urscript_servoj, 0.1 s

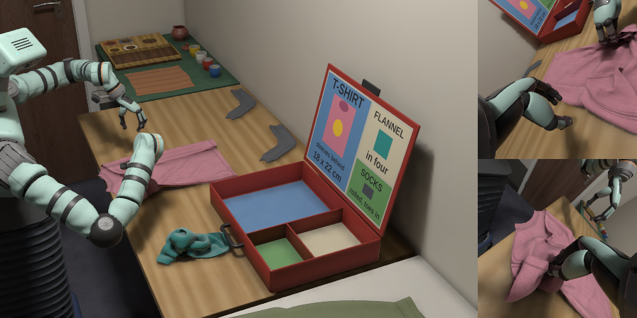R joints 54 55 -23 115 119 -95 1, 483 -142 830, 0 4 -100, 11 99 4, 0, tips 13 31 105, 18 42 105, 3 39 105. L joints 86 57 -49 121 100 -102 82, 509 79 903, -7 4 -100, -86 50 8, 34, tips 13 -16 105, 18 -63 105, 3 -63 105. Torso joints 122. Base. Camera 138 -1792 1882, 32 80 -51, 92 -38 -2
servoj([0.9443, 0.9630, -0.4044, 2.0017, 2.0744, -1.6598, 0.0119]) # right
rq_move(255) # right
set_thumb([0.013, 0.031, 0.105]) # right
set_index([0.018, 0.042, 0.105]) # right
set_middle([0.003, 0.039, 0.105]) # right
servoj([1.5097, 0.9880, -0.8482, 2.1133, 1.7441, -1.7874, 1.4243]) # left
rq_move(146) # left
set_thumb([0.013, -0.016, 0.105]) # left
set_index([0.018, -0.063, 0.105]) # left
set_middle([0.003, -0.063, 0.105]) # left
set_torso([0.122])
set_base([0.000, 0.000, 0.0000])

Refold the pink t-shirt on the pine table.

servoj([0.9568, 0.9638, -0.4088, 2.0020, 2.0786, -1.6613, 0.0219]) # right
set_thumb([0.018, 0.072, 0.080]) # right
set_index([0.014, 0.015, 0.088]) # right
set_middle([0.005, 0.027, 0.097]) # right
servoj([1.5091, 0.9889, -0.8464, 2.1090, 1.7449, -1.7861, 1.4183]) # left
rq_move(147) # left
